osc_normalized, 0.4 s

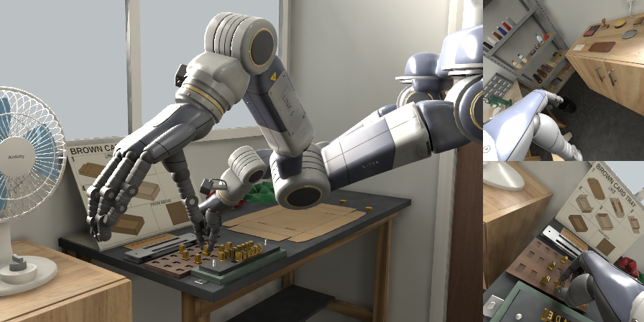R 584 -114 49, 1 -1 -100, 84 -54 1, 0, tips 15 35 124, 16 56 125, 6 44 71, -10 40 63, -21 39 57. L 522 457 263, 0 0 -100, -77 -64 0, 96, tips 15 12 123, 21 -106 124, 4 -106 125, -13 -107 122, -28 -104 102. Base. Camera 337 976 406, 15 -98 -13, -99 -15 1

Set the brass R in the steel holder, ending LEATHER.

[-0.237, 0.127, 0.156, 0.001, -0.001, -0.020, 1.00, 0.000, 0.000, 0.000, 0.000, 0.000, 0.000, -0.002, 0.001, -0.020, 0.001, 0.002, -0.021, 0.003, 0.000, -0.011, 0.000, 0.000, 0.000, 0.000, 0.000, 0.000, -1.00, 0.000, 0.000, 0.000, 0.000, 0.000, 0.000, 0.000, 0.000, 0.000, 0.000, 0.000, 0.000, 0.000, 0.000, 0.000, 0.000, 0.000, 0.000]
